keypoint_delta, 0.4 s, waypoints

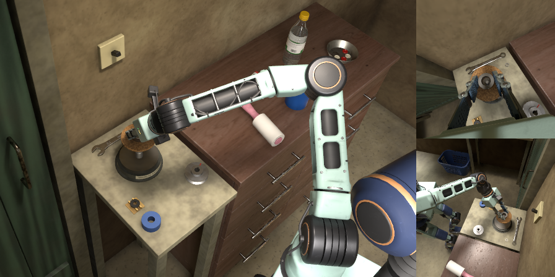R -79 1108 895, -32 81 48, 83 0 55, 40. Camera 2141, 8 78 62, 99 -10 0

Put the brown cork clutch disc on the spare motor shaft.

R501537499509499507488499493
